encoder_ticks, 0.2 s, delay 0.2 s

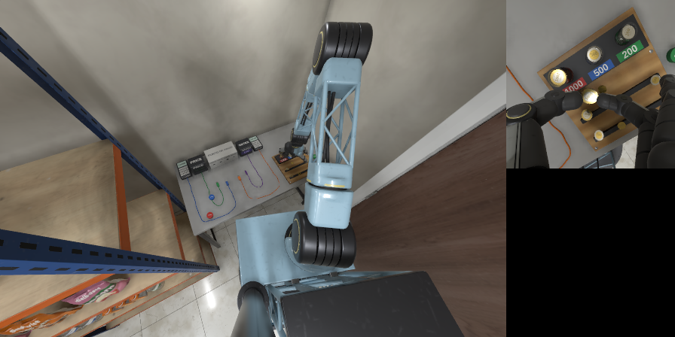R joints 14 51 -1 120 2 -6 92, 643 -155 896, 25 -8 -96, -30 -95 0, 19, tips 0 -23 158, 30 108 170, 0 19 160, -30 106 170. Torso joints 690. Base. Camera 8 194 1827, 52 -7 -85, -14 -99 0
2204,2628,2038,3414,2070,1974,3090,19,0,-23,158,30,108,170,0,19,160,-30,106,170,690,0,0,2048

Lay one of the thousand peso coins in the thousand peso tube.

2124,2636,2016,3397,2122,1940,3108,4,0,-21,157,30,109,170,0,15,159,-30,106,171,690,0,0,2048
